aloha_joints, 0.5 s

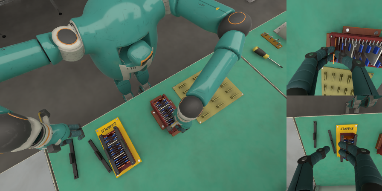R joints 80 104 -53 117 112 -98 -54, 342 -389 236, 0 0 -100, 0 100 0, 21, tips 0 -20 145, 12 18 147, -12 18 147. L joints 107 32 -94 83 -81 71 -108, 502 4 79, 9 -1 -100, -100 -2 -9, 0, tips 0 7 144, 12 -6 146, -12 -7 146. Torso joints 481. Base. Camera 500 -175 713, -32 17 -93, 53 85 -3
[1.863, 0.567, -1.638, 1.442, -1.408, 1.244, -1.893, 0.00, 0.000, 0.007, 0.144, 0.012, -0.006, 0.146, -0.012, -0.007, 0.146, 1.390, 1.812, -0.920, 2.035, 1.955, -1.704, -0.935, 0.17, 0.000, -0.020, 0.145, 0.012, 0.018, 0.147, -0.012, 0.018, 0.147, 0.481, 0.000, 0.000, 0.000]

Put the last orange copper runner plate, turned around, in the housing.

[1.868, 0.571, -1.635, 1.446, -1.403, 1.250, -1.893, 0.04, 0.000, 0.013, 0.145, 0.012, -0.011, 0.147, -0.012, -0.012, 0.147, 1.307, 1.900, -0.953, 1.827, 1.926, -1.687, -1.116, 0.17, 0.000, -0.020, 0.145, 0.012, 0.019, 0.146, -0.012, 0.019, 0.146, 0.481, 0.000, 0.000, 0.000]
